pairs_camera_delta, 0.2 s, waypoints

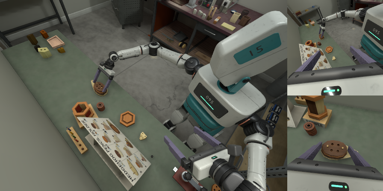R -344 -75 1063, -51 78 37, -71 -62 34, 112. L 152 155 536, -35 -31 88, 93 -18 31, 128. Base. Camera 1789, 7 -54 -84

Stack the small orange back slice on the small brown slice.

R: position x=+1 y=-5 z=-8 rotation rx=+0.5 ry=+0.1 rz=-0.2 | L: position x=-1 y=-1 z=+0 rotation rx=+0.4 ry=+0.5 rz=+0.1 | base forward=+0 left=+0 turn_left=+0.0
